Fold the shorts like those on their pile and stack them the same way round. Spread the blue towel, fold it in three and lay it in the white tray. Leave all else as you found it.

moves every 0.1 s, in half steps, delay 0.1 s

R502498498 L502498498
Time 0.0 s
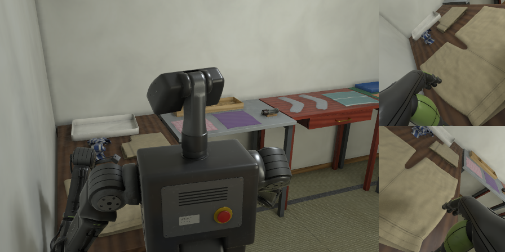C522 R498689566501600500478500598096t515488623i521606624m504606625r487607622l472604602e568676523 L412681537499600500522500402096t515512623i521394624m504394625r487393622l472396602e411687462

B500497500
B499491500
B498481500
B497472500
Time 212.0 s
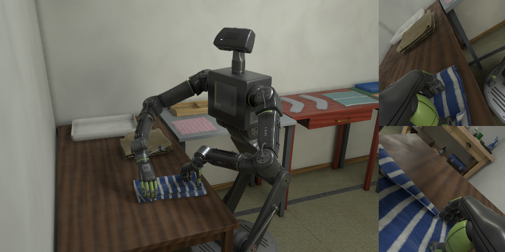C522 R456723600501600497538497408051t515515624i521582625m504581625r487581622l473583610e452650693 L504722622499600501552501415053t515486624i521417626m504417625r487417622l472416609e575663557

R503500496t500486499i500505500m500509500r500506500l500506499 L505502495t500519499i500491500m500487500r500491500l500491498
Rt499487499i500504500m500504500r500505500l500506498 L505500495t501517498i500494500m500489499r500493500l500493498
R502498498t498490499m500501500l500504499 L505500495t502516498i500494500m500489499r500494500l500494498
R503498496t498491499i500504500m500502500r500505500l500504499 L505500497t502513498i500495500m500490499r500494500l500495498
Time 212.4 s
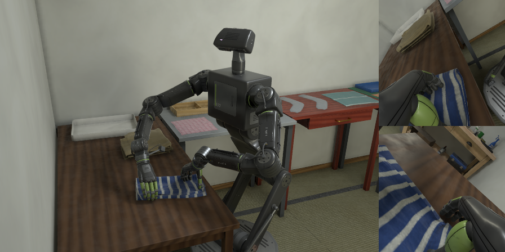C522 R456723600501600499538498408075t516500624i521589626m504591625r487589622l473591608e452649691 L505722621499600501552501415085t514505623i521406625m504403624r487406622l472406607e576663556

R503498494l500503499 L505500497m500493500
R505498497t499495500i500504500m500504501r500505500l500503499 L505500497t501506499i500494500m500493500r500495500l500496498
R505498497t500498500m500503500l500502499 L505498497t501503499m500496500
R503498496t500498500i500504500m500504500r500504500l500504498 L505498497t501502499i500493499m500496500r500495500l500496498
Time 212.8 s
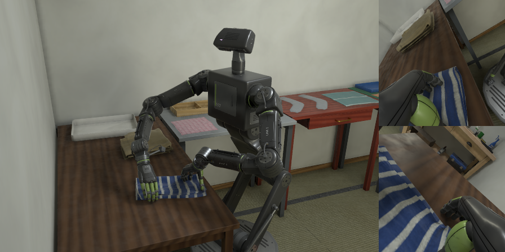C522 R456723598501600498538498408087t514492623i521594626m504594626r487595622l472594607e453649690 L506723620499600501552501415096t516516622i521400626m504394624r487400622l472401605e577662555

R503498496 Li500497499m500499500r500498500l500497499
R502494498i500503500m500503500r500503500l499505498 L502496498t499492503i500504501m500504501r500504500l500502501
R502484500t501501501 L502486498t499486504i500507501m500507501
R502476500i500503500m500503500r500502499l499505498 L502478500t499488504
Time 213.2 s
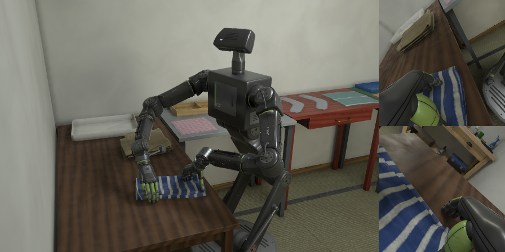C522 R457723598501600498538498408092t514491623i521598626m504598625r487598622l472597606e453649689 L506722619499600501552501415096t516512623i521402626m504394625r487400622l472400605e578662555

R502474502t501503501i500502500m500502500l500502499 L502474502t500496501i500497499m500502500r500498500l500499500
R502474502t500501501i500502500m500502500r500502500l500502499 L500474502t500504499i500491498m500498500r500494500l500496498
R500474502 L500474502t500507498i500489497m500497500r500493500l500495497
R502474502t500499500i500502500m500502500r500503500l500502499 L502476502i500491497m500497500
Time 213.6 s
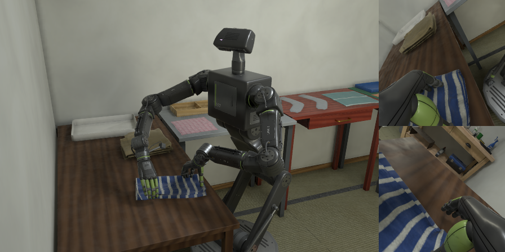C522 R457718597501600498538498408093t515493624i521601626m504600625r487601622l472600605e452647690 L506717619499600501552501415092t515506625i521402627m504397625r487398622l472400605e578660554

R502474502t500499500 L502476500
R502478500 L502478502
Lt500501500
R502496502
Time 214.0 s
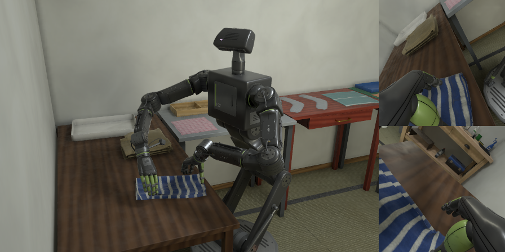C522 R457713597501600498538498408096t515491624i521603625m504602625r487603621l472602604e450644691 L507713619499600501552501415096t515511623i521399626m504395625r487395622l473399604e578658553

hold
hold
R499494506498506500500t500501501i500501500r500498500l500499501 L498500502500508500500
R496490510494512499500t500507502i500498501m500498500r500497500l500498501e493490519 L496502499500516500500
R493482515492514499500t500503500m500497500 L492504499500520500500
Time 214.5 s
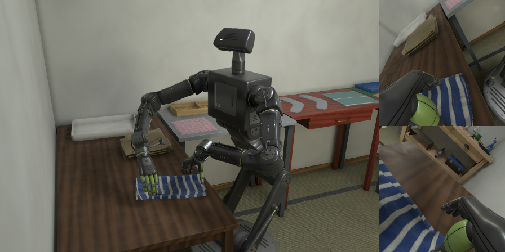C522 R457713598501600498537498407096t515492624i521603625m504602625r487603621l472601604e450644692 L506713619499600501550501414096t515512623i521400626m504395625r487395622l473399604e577658553

R493476519490514498500t500503500i500497500m500496500r500497500l500498501 L488506500500520500500
R490472523490514498500i500497500 L486510500500520500500
R489470527492512499500t500505501m500498500r500497500l500497501 L486512500500520500500
R489470529492512497500t500515501i500493501m500495500 L486514498500518500500
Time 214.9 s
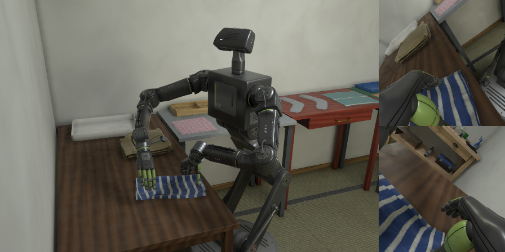C522 R455709601502600491526491404087t515496625i521598626m504598625r487599621l472599605e448640699 L504715618500600501537501407096t515511623i521400626m504395625r487395622l473399604e572658554

R489472529492514497500t500502499i500497499m500497500r500497500l501500500 L488512498500518500500
R489476529492514499500i500498499m500498500l500499501 L492512499500520500500
R491482529492514499500t500499500i500499500m500497500r500497500l500498501 L494512501500518502500
R493490531490516500500t500499500i500499500m500498500 L496512499500512502500
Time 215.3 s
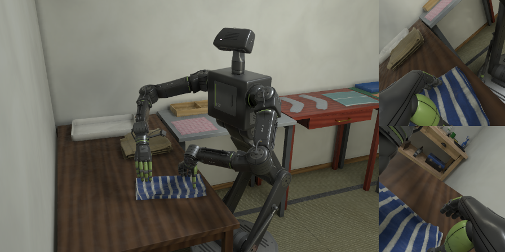C522 R452703606502599485517485403077t515502625i521594625m504594625r487596621l472597606e446638709 L501718618500600502523501403096t515511623i521400626m504395625r487395622l473399604e567660556

R494494534489518504500m501500500r500497500l500498501e500494545 L500512500500506500500
R498494536489518504500t500504500i500498500m500499500 L502512500500504500500
R499492538487520504500t500501500i500498500m500498500r500498500l500498501 L502512500500504500500
R501496543487520504500t500507500i500496500m500497500 L500510500500504500500
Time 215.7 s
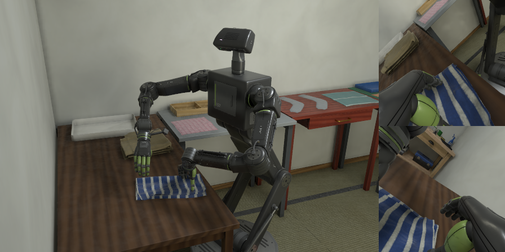C522 R450701613498597477504477403075t515503625i521592626m504593625r487592621l472595607e446637719 L500721617500600502516502401096t515511623i521400626m504395625r487395622l473399604e566661557

R500496545489520504500t500500499i500498500m500497500r500498500l500497501 L502506502
R500494547489520506500t500507500i500497500 L505502505
R502496549487520506500t500498500i500501500m499500500r500497500l500498501 L509500506500496500500
R503496551487518504500t500504500i500497500m500498500 L513500508500494500500
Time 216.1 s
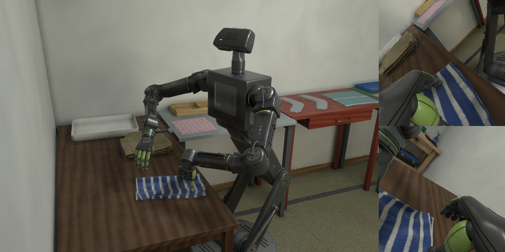C522 R450700622491595469491468406067t515507624i521589626m504589625r487590621l472591609e451645734 L500722618500600502515502401096t515512623i521400626m504395625r487395622l473399604e565662558

R503496551489518504500t500499500i500501500m500499500r500497500l500498501 L514500511500494500500
R503496551489520506500t500505500i500498500m500499500 L514500513500494500500e505496497
R503498551487520506500t500499500i500498500m500497500r500498500l500498500 L516500513500494500500t501499500i500495498
R505498552487520506500t500505500i500497500m500498500 L518500515500496500500i501494498
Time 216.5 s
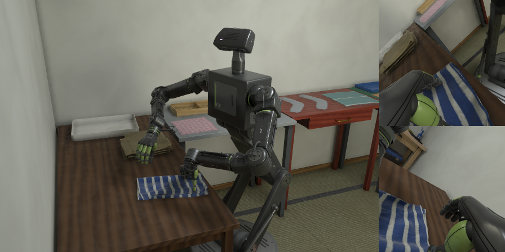C522 R450700633483591463479459411064t515509625i521588626m504588625r487587621l472589609e460651748 L503723620500600502519502402096t514512623i521400626m504395625r487395622l473399604e567662557

R506498550489520506500t500499500i500497500m500497500r500498500l500498500 L520500516500496500500t501498501
R506496550489520504500t500505500m500499500 L522498516500494500500
R506498548489518504500t500499500i500498500m500497500r500498500l500498500 L520498516500494500500t501498501i500497499
R506498546489518506500t500504500i500498500m500499500r500498500 L519500518500494500500i500499499
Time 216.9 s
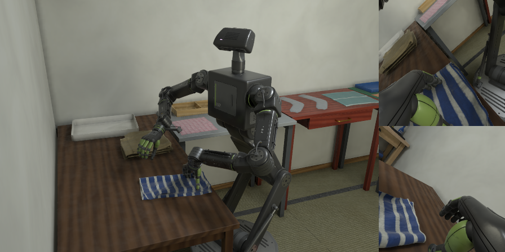C522 R450699644474587458468451419058t515511625i521584626m504585625r487585621l472587609e469654759 L506722623500600501523501403096t515511623i521396625m504395625r487395622l473399604e570662557

R507498544487520506500t500499500i500498500m500497500r500497500l500498500e537500535 L519500518500494500500
R507498542487520506500t500505500i500498500m500499500e533500530 L520500516500494500500
R508500536489520504500t500500499i500498500m500497500r500498500l500498500e534506524 L520500516500496500500i500497499
R507500532489520504500t500505499i500497500m500498500 L520500516500496500500
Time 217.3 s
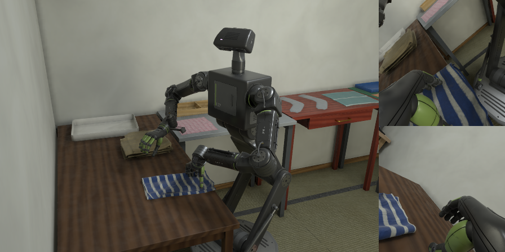C522 R450699654464581454459442430054t515514625i521582626m504583625r487582621l472584609e478655767 L510723627500600501527501404096t515511623i521399626m504395625r487395622l473399604e572663557

R507498528487518506500t500499500m500497500r500498500l500498500 L518500513500494500500i500496499
R508498524487518506500t500504500i500498500m500499500 L516500513500494500500t502500500
R507498519489520506500t500499500r500497500l500498500 L514500511500494500500
R504500513489520504500t500504500i500497500m500499500 L513500508500494500500
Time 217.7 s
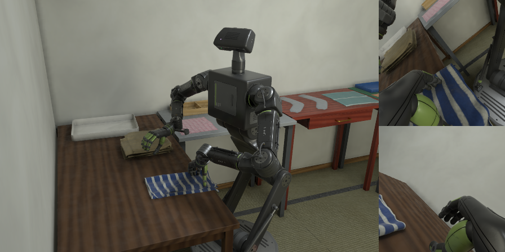C522 R451698660455576452452435442049t515516624i521579626m504580625r487580621l472582609e485657771 L513723630500600501531501405096t515511623i521396625m504394625r487395622l473399604e574664557

R503500509489518504500t500499500i500499500m500498500 L511500506
R503500505493512503500 L508500503500498500500
Lt500499500
L500500500t500499500
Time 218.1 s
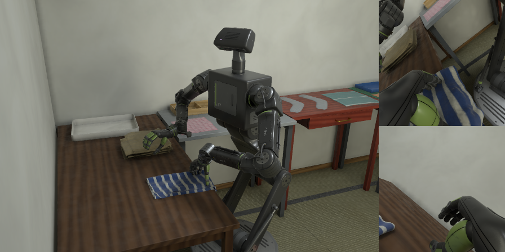C522 R451698662447571453447429453046t515517624i521578626m504579625r487578621l472581609e491663770 L515723632500600501534501406096t516511623i521395624m504394625r487395622l473399604e576664557

R500498498 Lt499500500
Lm501501500
Lm501501501
hold
hold
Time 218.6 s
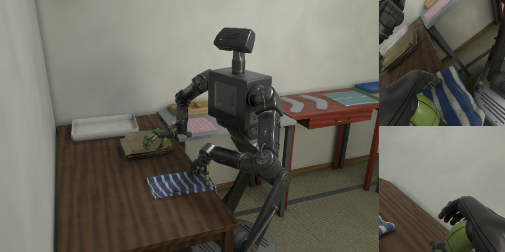C522 R451698662447571453447429453047t515516624i521578626m504578625r487578621l472581609e491663770 L515722632499600501534501406096t515511623i521395624m504395626r487395622l473399604e576664557

Lm500501500
L502500500500500500500
hold
Lt500498500i500501500m500501500l499498499
L500494498
L500486498502498500500t500497501i500501501m500502500r500502500l499499499
L501476496
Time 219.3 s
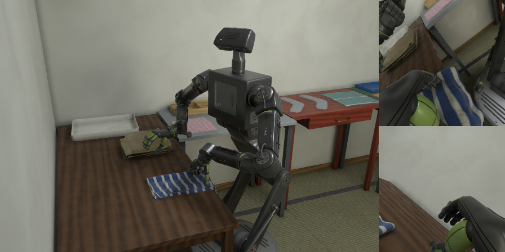C522 R451698662447571453447429453047t515516624i521578626m504578625r487578621l472581609e491663770 L515722632500600501534501406096t515510623i521396625m504396625r487395622l472398604e576664557

L501468496502498500500i500502501m500502500
L501468496502498500500m500501500
L501472496504496503500t500498500i500502500m500502500r500502499l500499499
L501476492505488507500t500494501i500501500m500501500
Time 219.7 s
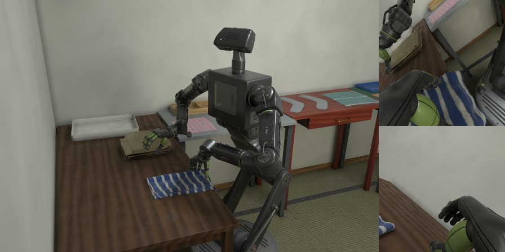C522 R451698662447571453447429453047t515516624i521578626m504578625r487578621l472581609e491663770 L515716631499600503536503407095t515508624i521398625m504398625r487397622l473401605e576662556

L502480488508482512500t500497500i500502500m500503500r500503500l499499500
L503484482510478514500t500495501i500502501m500502500
L504486476512478514500t500489501i500506501m500504500r500504500l499500500
L503486472512478514500t500497500i500501500m500501500
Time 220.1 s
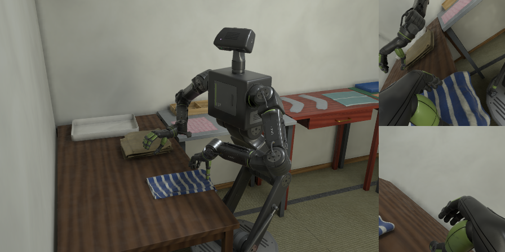C522 R451698662447571453447429453047t515516624i521578626m504578625r487578621l472581609e491663770 L515712628490599509548513413087t515502625i521401626m504401625r487400622l472401605e584661554

L501484470510478514500t500491500i500504500m500503500r500504500l500502501
L500484464510476514500t500504499i500501499m500503500
L501486462510476514500t500502499m500505500r500503500l500502501
L501488460510478512500i500501499l500502501
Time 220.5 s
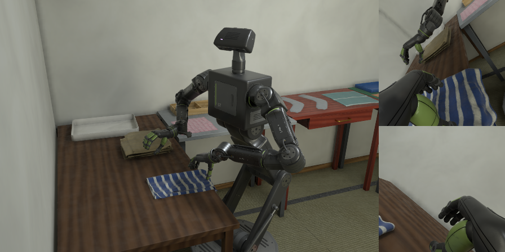C522 R451698662447571453447429453047t515516624i521578626m504578625r487578621l472581609e491663770 L514709621477596514560525424077t515497625i521406626m504404625r487405622l472403606e597657553

L499488457512478514500t500494500i500501500m500501500r500503500l500503501
L500488453512476514500t500483500i500507501m500504500
L500490453510476514500t500497500i500502500m500501500r500504500l500503501
L500490455510478514500t500492500i500507500m500505500
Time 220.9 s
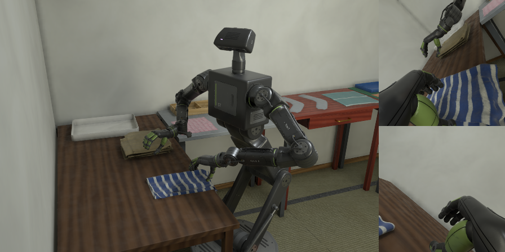C522 R451698662447571453447429453047t515516624i521578626m504578625r487578621l472581609e491663770 L514706612465592517569537438064t515488625i521410626m504408625r487408622l472407608e608651552

L499490457510478514500t500506500i500501499r500503500l501503501
L501490458510478514500t500504500i500498500m499500500r500502500
L501492458510478514500t500504500i500502500m500503500r500503500l500503501
L499494459512476512500t500495500i500503500m500501500
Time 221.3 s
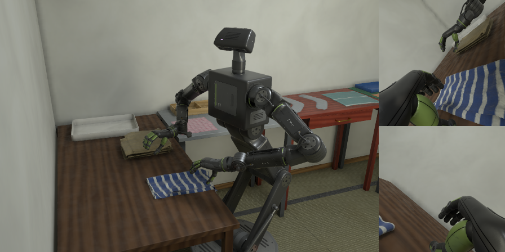C522 R451698662447571453447429453047t515516624i521578626m504578625r487578621l472581609e491663770 L513704603453587517573549453066t515492625i521410626m504411625r487412621l473410609e615646553

L498494463512476512500t500498500i500503500m500504500r500504500l500504500e532508516
L502494468510478514500t500501500i500499500m500501500e531512520
L501494472510478514500t500493500i500504500m500504500r500504500l500503500e526510517
L500496476510478514500t500498500i500504500m500504500
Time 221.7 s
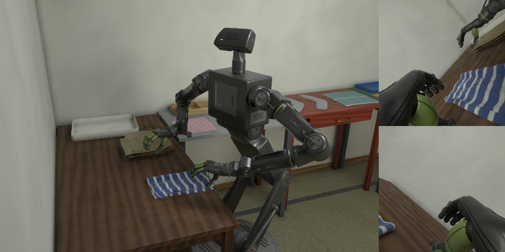C522 R452698662447571453447429453047t515516624i521578626m504578625r487578621l472581609e491663770 L513702595442580515575560470061t515490625i521413626m504414625r487416621l473415609e622646556

L501498480510476514500t500497500i500504500m500505500r500503500l500503500
L502500486510476514500i500501500m500501500
L501500492508478512500t500492499i500503500m500502500
L501500496505488507500t500500499r500501500
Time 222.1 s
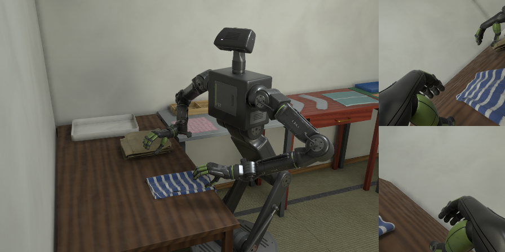C522 R452698662447571453447429453047t515516624i521578626m504578625r487578621l472581609e491663770 L513702591432572510571569488053t515486625i521418626m504418625r488419621l473418609e625649559

L500500500502496502500t500494499i500504499m500504499
Lt500504500i500501500m500501500
hold
hold
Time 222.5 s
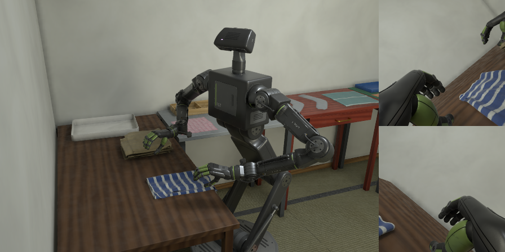C522 R452698662447571453447429453047t515516624i521578626m504578625r487578621l472581609e491663770 L513702591430571508570571492047t515484624i521421625m504421625r488420621l473418609e626650560

hold
hold
hold
L498498500
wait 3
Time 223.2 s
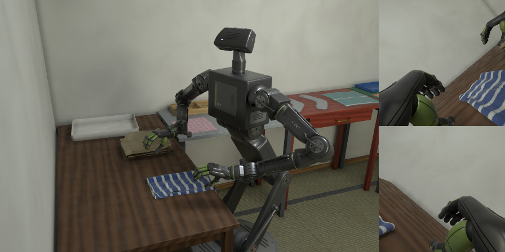C522 R452698662447571453447429453047t515516624i521578626m504578625r487578621l472581609e491663770 L512702591430571508570570492051t515486624i521421626m504420625r488420621l473418609e626651560

B497501497
B489505489
B478510478
B467516468
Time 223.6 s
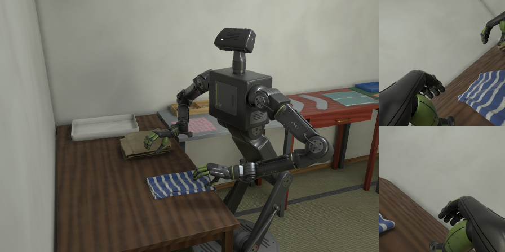C522 R453699665447571454445430454047t515516624i521578626m504578625r487578621l472581609e494663772 L513702592431571510571570490051t515486624i521421626m504420625r488420621l473418609e626651560

B458521459
B450525451
B446528446
B444529444
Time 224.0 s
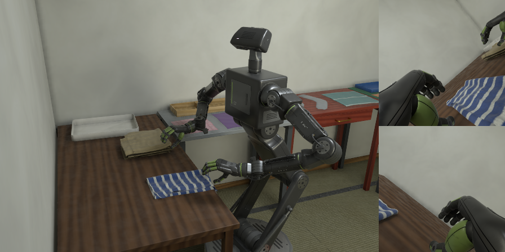C522 R476698682441571462440429462047t515516624i521578626m504578625r487578621l472581609e525663782 L525702603432571519568570481051t515486624i521421626m504420625r488420621l473418609e631650556

B444529444
B447527447
B452524452
B459521459
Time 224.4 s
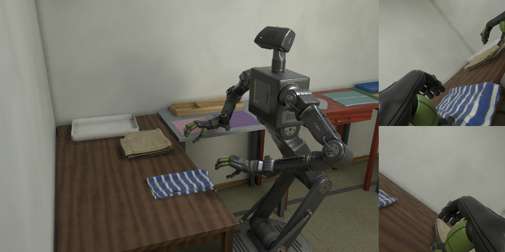C522 R505698699435571472435429472047t515516624i521578626m504578625r487578621l472581609e571663789 L541701613436571530564571470051t515486624i521421626m504420625r488420621l473418609e638651549

B468516468
B479510479
B491504490
L493500503500500500500
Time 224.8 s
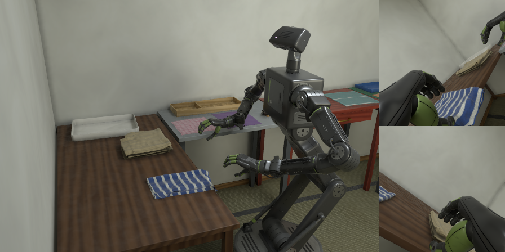C522 R522698706433571478433429478047t515516624i521578626m504578625r487578621l472581609e598663790 L550701616439571535561571465051t515486624i521421626m504420625r488420621l473418609e641651544

hold
L500500502
hold
hold
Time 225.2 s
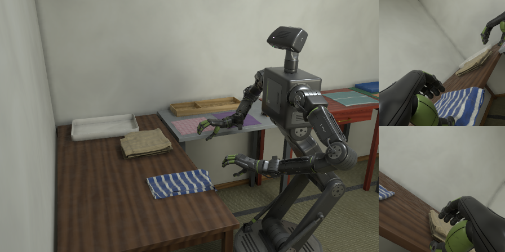C522 R520699706433571478433430478047t515516624i521578626m504578625r487578621l472581609e599663790 L548702617439571535561571465051t515486624i521421626m504420625r488420621l473418609e640651544

hold
hold
hold
R501504492499500504500t500499500i500501500r500501500 L498504500501500504500i500499500m500499500r500499500l500499500
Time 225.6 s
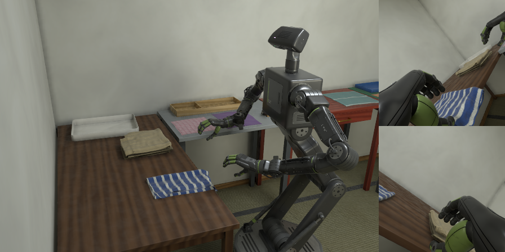C522 R521698706433571478433429478047t515516624i521578626m504578625r487578621l472581609e599663790 L549702617439571535561571465051t515486624i521421626m504420625r488420621l473418609e641651544

R507510485496500510500t500498500i500502500m500501500r500502500l500501500 L500508498505500509500t500501500i500498500m500498500l500498500
R510514477496500511500 L503512496506498511500
R513516472496500511500t500498500m500502500l500502500 L503514496506498511500t500502500r500499500
R511520469496500511500i500501500r500501500 L502516498507500509500r500499500
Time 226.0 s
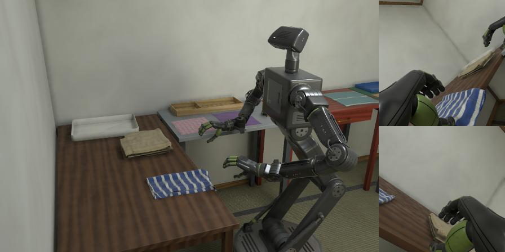C522 R522700702428566476438425479050t515515624i521579626m504579625r487580621l472581609e602668787 L549704616434565537557576468053t515487624i521419626m504419625r487419621l472416609e640652545

R512522468496500511500t500498500i500502500m500502500r500502500l500502500 L502516498507500509500t500502500i500499500m500499500r500498500l500499500
R512522464496500511500 L503520496507500509500
R515522460496502511500t500498500i500502500m500502500r500502500l501502500 L503522496506500511500i500498500m500498500r500498500l500499500
R515524458496502511500m500501500 L501522496504500511500t500501500r500499500l500499500
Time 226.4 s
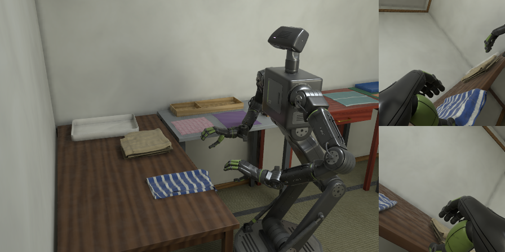C522 R525705695423558475445419482053t515513624i521581626m504581625r487582621l472584609e606677780 L549708616429558540551581471056t515489624i521418626m504418625r487417621l472415609e640656547

R515526458496500511500t500498500m500501500r500501500 L503522496504498511500t500502500r500499500l500499500
R516526456498500510500i500501500m500501500 L503522496507498509500m500499500
R516528454498500510500t500498500i500502500m500502500r500502500l500501500 L502524498507500509500i500499500m500499500r500499500l500499500
R516526454496500511500 L500524498504500511500
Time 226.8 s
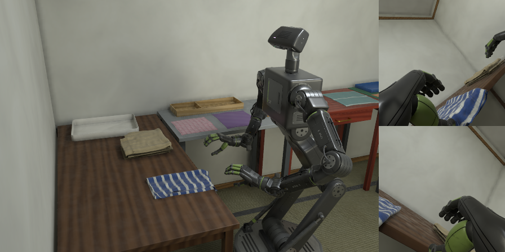C522 R528711685418551474451414484057t515511624i521582626m504583625r487583621l473585609e609685770 L550712615425551542544586475059t515490624i521417626m504416625r487416621l472414609e639661549

R516526456496500511500t500498500m500502500l500502500 L501524496504500511500t500501500i500498500m500498500r500498500l500499500
R516526456496500511500t500499500i500501500m500501500l500501500 L501522496507498509500
R513526458496500511500t500498500i500502500m500502500r500502500l500502500 L503522496507498509500t500502500
R515526460496500510500m500501500l500501500 L502522498505500509500i500499500l500499500
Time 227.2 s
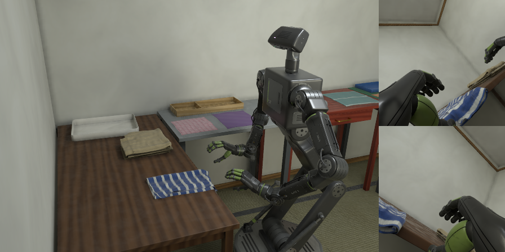C522 R532716675414542473460409487060t515509624i521584626m504584625r487585621l473587609e609691760 L550717614421543544538590480061t515491624i521415626m504415625r487414621l472412609e637667553

R515526460496500510500t500498500i500502500m500502500r500502500l500501500 L500522498504500511500i500499500m500499500r500499500l501500500
R513524462496500511500m500501500 L500520498506500511500l501500500
R512520466496500511500t500498500i500501500m500502500r500501500l500501500 L502518498507500509500t500501500i500498500m500498500r500498500
R511518469496500510500t500499500m500501500 L500516498505498509500m500499500
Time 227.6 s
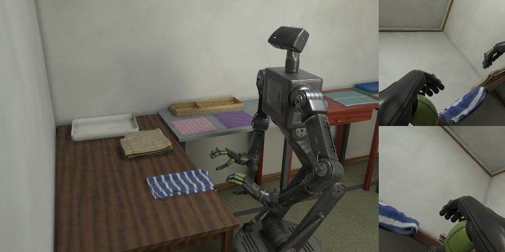C522 R535721666410534472468406490064t515507624i521586626m504586625r487587621l472589609e607696749 L550722613418534546530594484063t515492624i521414626m504414625r487413621l473412609e636673557

R509516473496500510500t500498500i500502500m500502500r500502500l500501500 L500514500504498511500t500502500m500499500l500498500
R508516477496500511500t500499500m500501500 L500512500506500511500m500499500
R507514483498500510500i500501500 L500510500507500509500
R504506490499500506500
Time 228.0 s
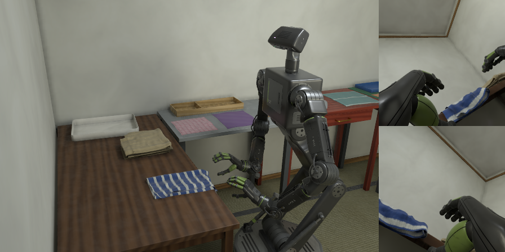C522 R537725661408526471475403492067t515506624i521588626m504588625r487588621l472589609e606698740 L550725613415526546523597488067t515494624i521412626m504412625r487412621l473410609e634678562

hold
hold
hold
L502500502
hold
